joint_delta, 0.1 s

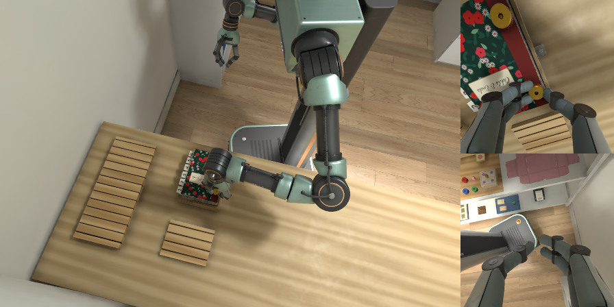R joints -30 0 138 23 -100 31, 276 -149 83, 12 38 -92, 91 -42 -6, 8, tips 0 -13 146, 12 12 146, -12 12 147. L joints -19 57 119 52 -88 -19, 341 404 84, 0 1 -100, -73 68 1, 13, tips 0 16 145, 12 -14 146, -12 -14 146. Torso joints 772. Base. Camera 380 802 1245, -8 -42 -90, -100 7 5

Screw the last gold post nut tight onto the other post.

R501499500499499500501t500500500i500500500m500500500 L501501498502504209487t500489496i500508497m500507497
